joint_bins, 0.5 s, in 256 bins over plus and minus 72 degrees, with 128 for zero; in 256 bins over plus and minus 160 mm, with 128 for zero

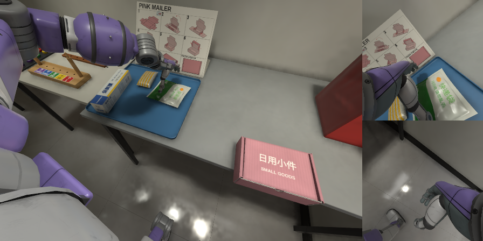R joints 2 47 -52 73 5 -20 140, 28 -304 437, -10 60 -80, 13 -78 -61, 45, tips 15 17 124, 21 77 125, 4 77 125, -13 77 122. L joints 125 65 -120 96 55 -40 59, 576 355 834, 0 0 -100, -99 -11 0, 96, tips 15 36 106, 21 -129 107, 4 -130 109, -13 -130 105. Torso joints 386. Base. Head 32 54. Camera 162 38 1255, 50 30 -81, 52 -85 0

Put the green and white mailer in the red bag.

128 128 128 128 128 128 128 120 128 128 128 128 128 128 128 128 128 128 128 128 123 126 128 125 123 131 132 255 128 128 128 128 128 128 128 128 128 128 128 128 128 128 128 128 128 128
